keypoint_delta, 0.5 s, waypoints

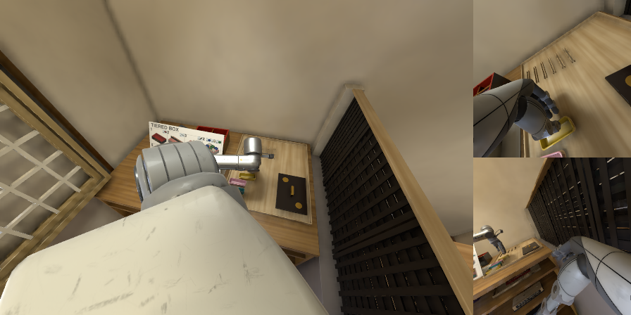R 151 639 -190, -37 52 77, 85 -14 50, 104, tips 9 -10 133, 25 112 135, 6 113 135, -11 113 131. L 87 694 527, -3 97 -24, -8 -24 -97, 13, tips 16 -36 134, 25 -66 135, 6 -65 135, -11 -44 71. Base. Head 64 48. Camera 764, 0 75 66, 100 0 0

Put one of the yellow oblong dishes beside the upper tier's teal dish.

R500500499499500501499500501t500500500i500500500m500500500r500500500 L499539500503498495504501504t500500500i500500500m500500500r500500500 B500500500
